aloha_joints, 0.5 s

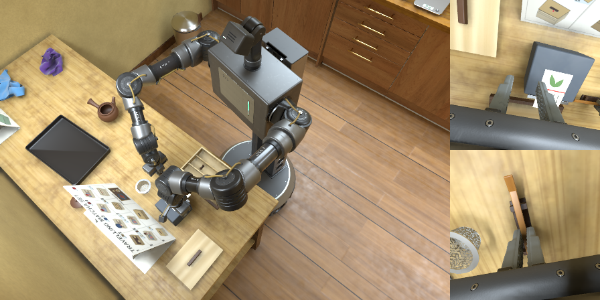R joints 94 9 -123 87 -58 5 68, 532 -107 29, 0 0 -100, -98 -20 0, 8. L joints 106 15 -120 89 -64 16 -8, 568 154 142, 0 0 -100, 16 -99 0, 36. Torso joints 743. Base. Camera 630 631 1453, -26 -39 -88, -78 62 -5
[1.842, 0.263, -2.095, 1.548, -1.121, 0.271, -0.134, 0.33, 1.632, 0.149, -2.142, 1.527, -1.014, 0.082, 1.185, 0.07, 0.743, 0.000, 0.000, 0.000]

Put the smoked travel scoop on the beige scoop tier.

[1.836, 0.262, -2.097, 1.546, -1.117, 0.266, -0.135, 0.33, 1.806, 0.163, -2.027, 1.671, -1.138, 0.188, 1.296, 0.05, 0.747, 0.000, 0.000, 0.000]
